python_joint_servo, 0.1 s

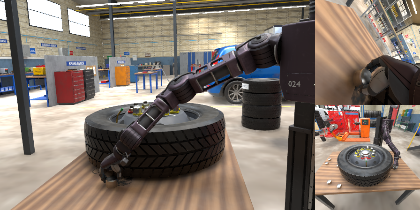R joints 53 52 -89 51 39 -46 76, 492 -516 25, -17 -15 -97, 67 -74 0, 38, tips 13 14 104, 20 65 106, 5 64 105, -8 34 52, -18 33 47. Torso joints 696. Base. Camera 870 333 463, -57 -80 -17, -81 58 -3
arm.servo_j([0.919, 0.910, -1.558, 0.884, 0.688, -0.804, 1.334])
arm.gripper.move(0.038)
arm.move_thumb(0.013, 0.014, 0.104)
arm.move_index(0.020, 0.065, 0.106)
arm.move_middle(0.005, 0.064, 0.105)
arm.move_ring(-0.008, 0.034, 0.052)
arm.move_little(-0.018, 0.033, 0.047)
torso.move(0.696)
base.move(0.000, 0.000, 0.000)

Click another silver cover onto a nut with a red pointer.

arm.servo_j([0.931, 0.935, -1.554, 0.929, 0.686, -0.830, 1.335])
arm.gripper.move(0.023)
arm.move_thumb(0.014, 0.021, 0.103)
arm.move_index(0.020, 0.059, 0.105)
arm.move_middle(0.005, 0.060, 0.105)
arm.move_ring(-0.008, 0.034, 0.051)
arm.move_little(-0.017, 0.034, 0.045)
